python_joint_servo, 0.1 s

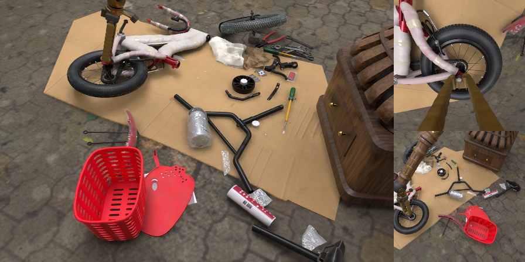R joints 17 101 25 10 38 155, 1221 -342 179, 31 1 -95, -1 100 1, 23. Camera 759 865 1033, 3 -67 -74, -100 -6 1
arm.servo_j([0.305, 1.758, 0.429, 0.172, 0.664, 2.711])
arm.gripper.move(0.023)

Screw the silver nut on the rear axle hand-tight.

arm.servo_j([0.304, 1.769, 0.405, 0.168, 0.683, 2.332])
